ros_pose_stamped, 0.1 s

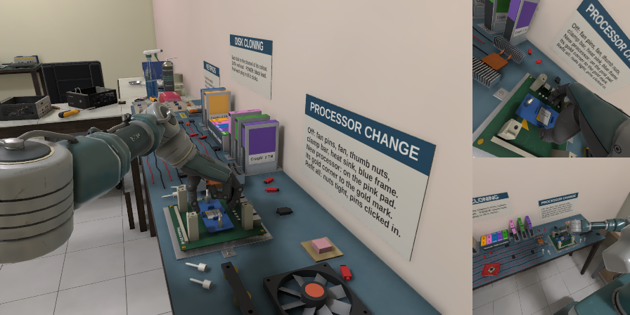R 562 -148 49, 2 -1 -100, 100 -6 3, 59, tips 15 9 124, 24 84 125, 6 84 125, -10 40 65, -22 40 58. Base. Camera 371 -772 429, 34 86 -38, 93 -37 -1
pose: {position: {x: 0.5622, y: -0.1482, z: 0.0489}, orientation: {x: 0.727, y: 0.687, z: 0.006, w: 0.012}}
gripper: {position: 0.0593}
thumb: {thumb_x: 0.0153, thumb_y: 0.0094, thumb_z: 0.1244}
index: {index_x: 0.0237, index_y: 0.0839, index_z: 0.1253}
middle: {middle_x: 0.0061, middle_y: 0.0836, middle_z: 0.1252}
ring: {ring_x: -0.0098, ring_y: 0.0400, ring_z: 0.0648}
little: {little_x: -0.0218, little_y: 0.0399, little_z: 0.0580}
base: {forward: 0.0000, left: 0.0000, turn_left: 0.000}

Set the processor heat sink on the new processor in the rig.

pose: {position: {x: 0.5623, y: -0.1457, z: 0.0823}, orientation: {x: 0.721, y: 0.693, z: 0.006, w: 0.011}}
gripper: {position: 0.0599}
thumb: {thumb_x: 0.0154, thumb_y: 0.0089, thumb_z: 0.1244}
index: {index_x: 0.0236, index_y: 0.0841, index_z: 0.1253}
middle: {middle_x: 0.0060, middle_y: 0.0838, middle_z: 0.1252}
ring: {ring_x: -0.0098, ring_y: 0.0399, ring_z: 0.0662}
little: {little_x: -0.0208, little_y: 0.0399, little_z: 0.0590}
